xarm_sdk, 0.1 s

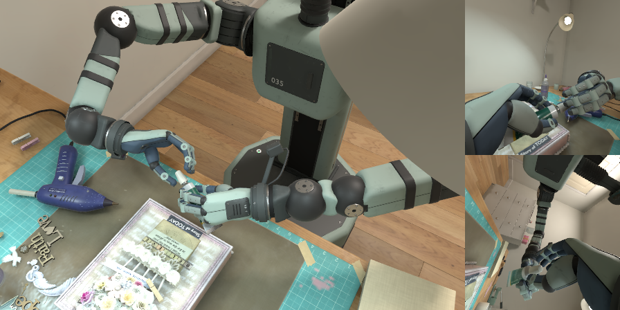R 523 -28 141, 32 87 -38, -82 45 36, 25, tips 13 20 105, 18 59 105, 4 58 105, -10 59 102. L 540 7 129, -6 -90 -44, -91 23 -34, 18, tips 13 -22 104, 19 -53 105, 5 -53 105, -9 -36 47. Camera 830 290 722, -53 -35 -77, -54 84 -1
right.set_servo_cartesian([523.5, -28.1, 140.7, 136.4, 58.7, -158.2])
right.set_gripper_position(268)
right.move_thumb(12.7, 20.5, 104.8)
right.move_index(17.7, 58.5, 105.3)
right.move_middle(3.8, 58.4, 105.2)
right.move_ring(-10.4, 58.9, 101.8)
left.set_servo_cartesian([539.9, 6.7, 128.7, -142.4, -56.4, -136.7])
left.set_gripper_position(195)
left.move_thumb(12.5, -21.9, 104.4)
left.move_index(19.5, -53.0, 105.3)
left.move_middle(5.2, -53.0, 104.7)
left.move_ring(-8.7, -36.0, 47.3)

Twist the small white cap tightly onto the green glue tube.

right.set_servo_cartesian([525.1, -30.2, 140.1, 136.2, 58.7, -158.3])
right.set_gripper_position(155)
right.move_thumb(12.7, 26.7, 104.8)
right.move_index(17.7, 53.3, 105.3)
right.move_middle(3.8, 53.5, 105.2)
right.move_ring(-10.4, 54.8, 101.8)
left.set_servo_cartesian([539.9, 6.8, 128.8, -142.4, -56.4, -136.7])
left.set_gripper_position(30)
left.move_thumb(13.6, -35.6, 100.5)
left.move_index(18.5, -45.9, 103.2)
left.move_middle(5.0, -48.2, 102.7)
left.move_ring(-8.7, -36.0, 47.2)
